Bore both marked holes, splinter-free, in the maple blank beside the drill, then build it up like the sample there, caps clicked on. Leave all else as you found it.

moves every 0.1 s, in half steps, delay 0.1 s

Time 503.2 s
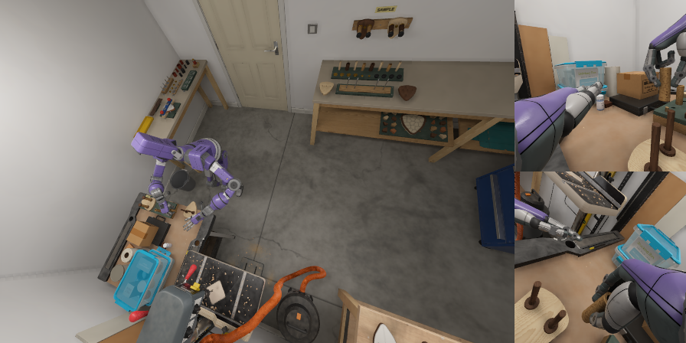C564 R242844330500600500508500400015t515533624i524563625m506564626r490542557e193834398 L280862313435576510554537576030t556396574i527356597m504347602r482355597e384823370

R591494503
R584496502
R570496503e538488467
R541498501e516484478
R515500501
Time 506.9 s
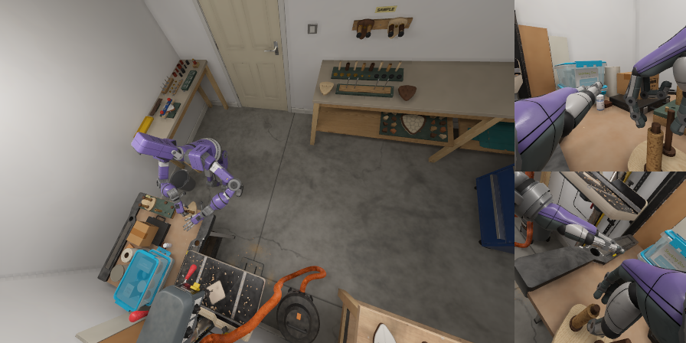C564 R265851330500600500508500400035t515522625i524572626m506572626r490540566e206837391 L281862313435576510554537576030t556396574i527356597m504347602r482355597e384823370

R419476505
R403500507
R399502507e427488553
R403502507
R401502507
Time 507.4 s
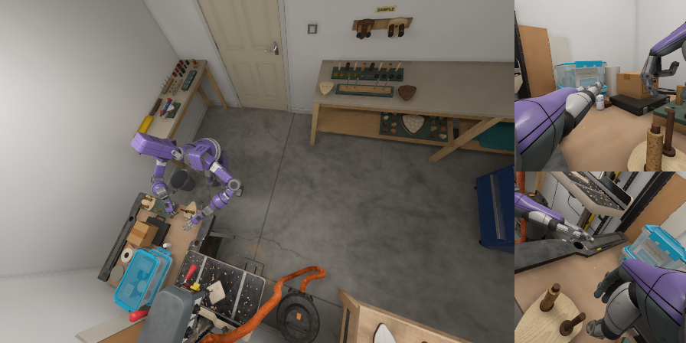C564 R244848332500600500508500400036t515521625i524572626m506573626r490540566e193835399 L280861313435576510554537576030t556396574i527356597m504347602r482355597e384823370

R405502506
R403500507
R403502507
R401502507
R403502507
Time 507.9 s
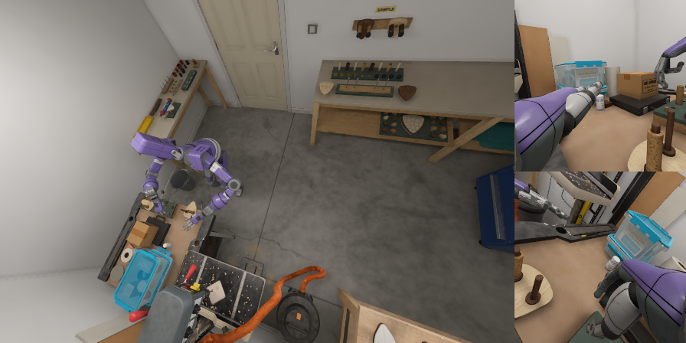C564 R219849334500600500508500400037t515521625i524572626m506573626r490540566e179831414 L280862313435576510554537576030t556396574i527356597m504347602r482355597e384823370

R403500505
R403502505
R403500507
R409500507
R422500507
